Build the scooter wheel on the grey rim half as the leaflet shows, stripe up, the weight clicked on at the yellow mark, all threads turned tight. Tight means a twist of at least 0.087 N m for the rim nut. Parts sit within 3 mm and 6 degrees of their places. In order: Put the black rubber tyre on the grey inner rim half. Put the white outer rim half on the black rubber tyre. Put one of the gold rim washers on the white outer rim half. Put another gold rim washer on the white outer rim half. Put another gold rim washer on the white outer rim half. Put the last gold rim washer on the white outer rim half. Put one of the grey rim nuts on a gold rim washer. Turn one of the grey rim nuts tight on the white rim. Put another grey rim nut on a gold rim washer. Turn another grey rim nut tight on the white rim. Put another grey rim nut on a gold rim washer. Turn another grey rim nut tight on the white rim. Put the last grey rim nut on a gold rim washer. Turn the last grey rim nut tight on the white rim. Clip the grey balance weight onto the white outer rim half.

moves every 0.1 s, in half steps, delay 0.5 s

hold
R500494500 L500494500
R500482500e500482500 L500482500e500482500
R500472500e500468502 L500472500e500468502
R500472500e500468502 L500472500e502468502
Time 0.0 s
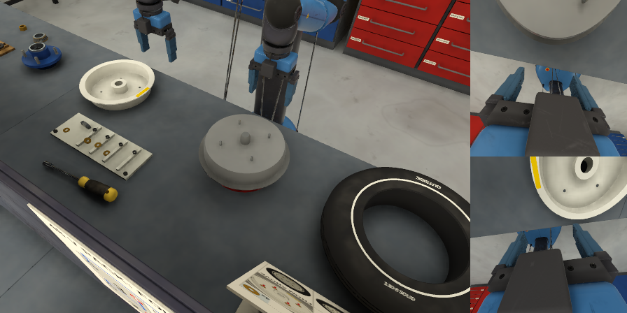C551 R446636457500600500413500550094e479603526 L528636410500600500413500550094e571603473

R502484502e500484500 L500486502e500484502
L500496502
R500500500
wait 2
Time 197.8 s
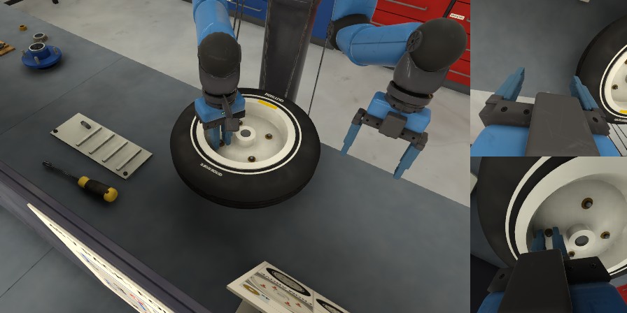C551 R496638369500600500585500552018e487583448 L570620341487597479415500553094e573597426

R500500500500384500500
R500498500500386500500
R500498502500386500500
R500500502500384500500
R500500500500384500500
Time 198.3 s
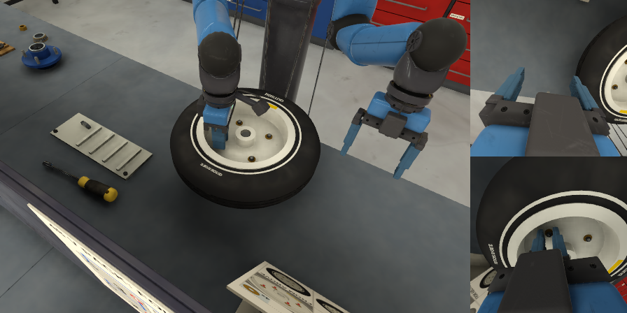C551 R496638369500600500509500600018e487583448 L570620341487597479415500553094e573597426

R500500500500386500500
R500500500500386500500
R500500500500386500500
R500500500500386500500
R500498500500384500500
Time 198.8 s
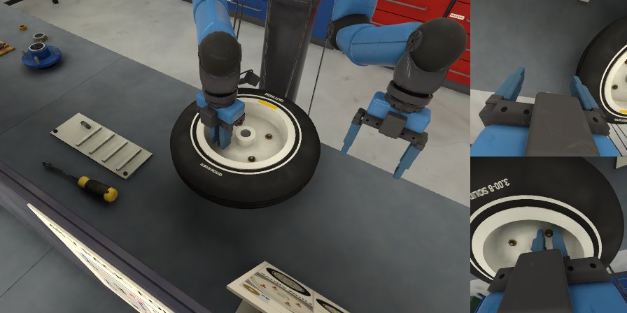C551 R496638369500600500410500544018e487583448 L570620341487597479415500553094e573597426

R500498500500384500500
R500500500500386502500
R500500502500386502500
R500498502500384500500
R500500500500386500500
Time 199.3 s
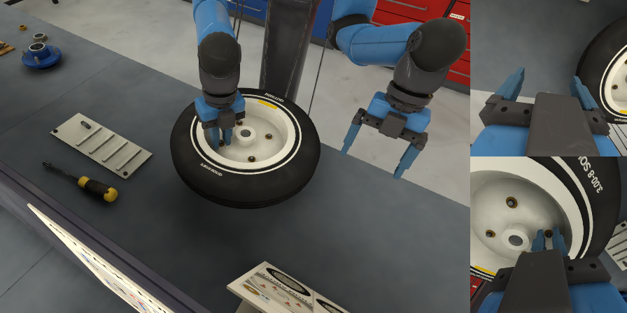C551 R496638369500600500419500441018e486583448 L570620341487597479415500553094e573597426

R500500500500386500500
R500500500500384500500
R500498500500384500500
R500498500500410500482
R500500500500458500500
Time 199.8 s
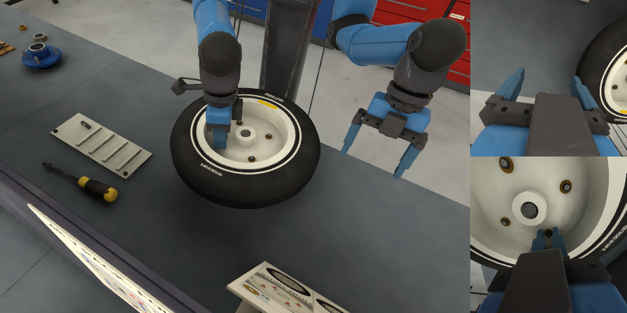C551 R496638369500600500514500401018e487583448 L570620341487597479415500553094e573597426

hold
hold
hold
hold
R500498500500526500500
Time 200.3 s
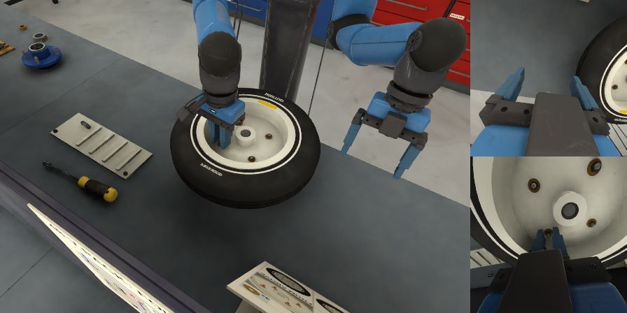C551 R496637369500600500583500444018e487583448 L570620341487597479415500553094e573597426

R500498500500572500500
R500498500500604500500
R502498500500614500500
R502498500500614500500
R502498500500614500500
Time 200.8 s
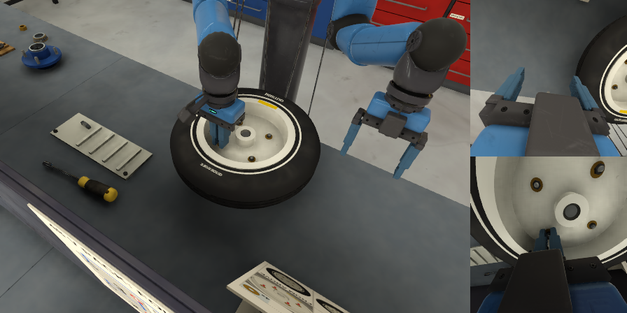C551 R496638369500600500582500443009e487583448 L570620341487597479415500553094e573597426

R502498500500616500500
R502498500500616500500
R502498500500616500500
R500498500500614500500
R500500498500614500500
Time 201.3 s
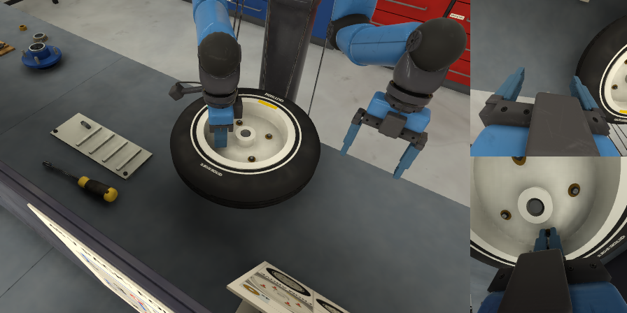C551 R496638369500600500487500401009e487583448 L570620341487597479415500553094e573597426

R500500498498616500500
R500500498498616500500
R500500498500614500500
R500500498500614500500
R500500498498616500500
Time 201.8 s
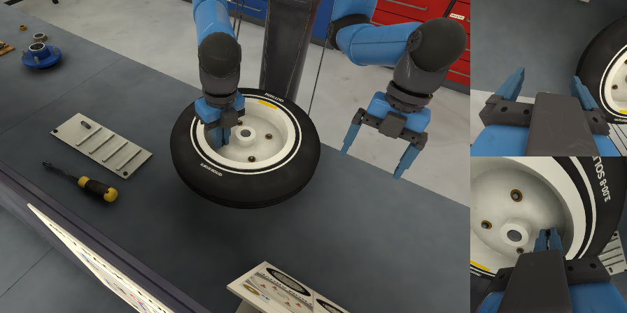C551 R496638369500600501411500455009e487583448 L570620341487597479415500553094e573597426

R500500498498616500500
R500500498500614500500
R500500500500614500500
R500500500498616500500
R500500500500616500500
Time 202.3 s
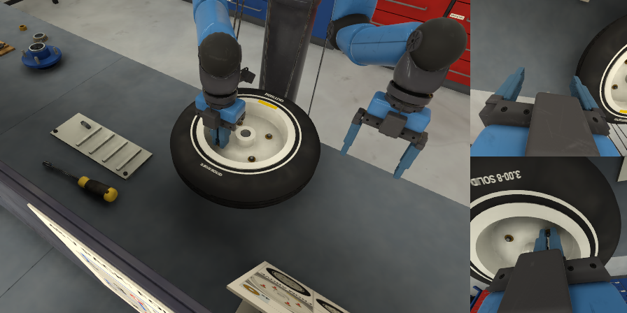C551 R496638369500600500426500568009e487583448 L570620342487597479415500553094e573597426

R500500500500614500500
R500500500500614502500
R500500500500616502500
R500500500500590500500
R500500500500542500500
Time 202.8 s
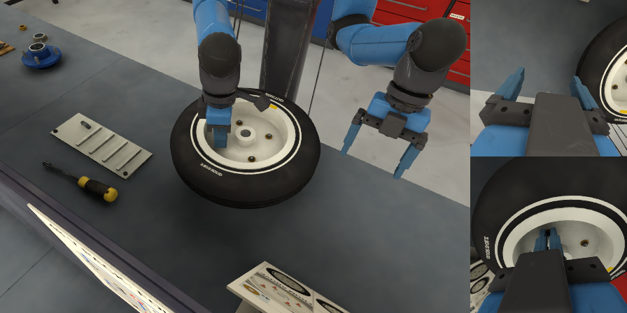C551 R496638369500600500526500596009e487583448 L570620341487597479415500553094e573597426

hold
hold
R500500500500500500510
R500500500500500500509
hold
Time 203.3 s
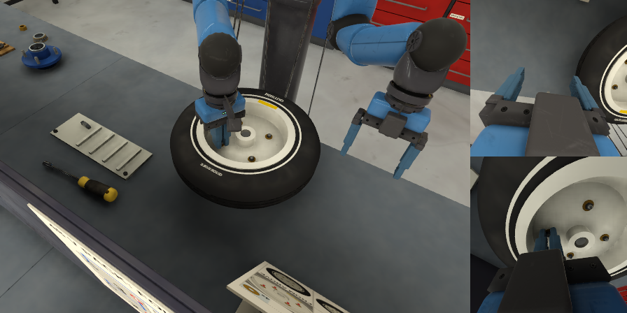C551 R496638369500600500589500546009e487583448 L570620341487597479415500553094e573597426

hold
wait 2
R500498500500492500500
R500498502500452500500
R500500502500408500500
R500500500500388500500
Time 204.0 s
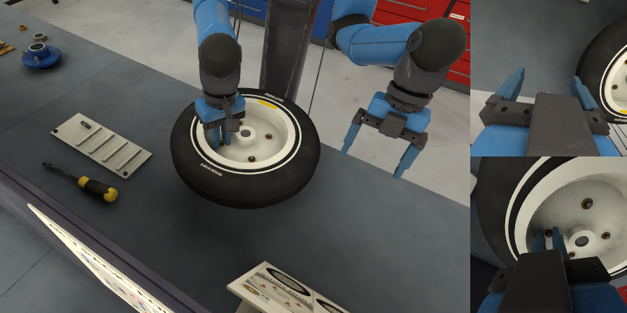C551 R496638369500600500589500545018e487583448 L570620341487597479415500553094e573597426

R500500500500386500500
R500498500500386500500
R500500500500386500500
R500500500500386500500
R500500502500384500500
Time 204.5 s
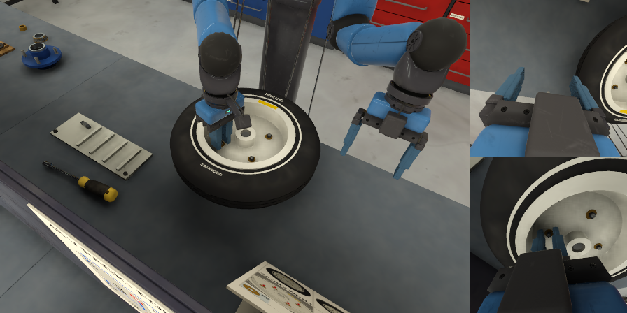C551 R496638369500600500559500580018e487583448 L570620341487597479415500553094e573597426

R500498502502384500500
R500500500502386500500
R500500500500386500500
R500500500500384500500
R500498500500384500500
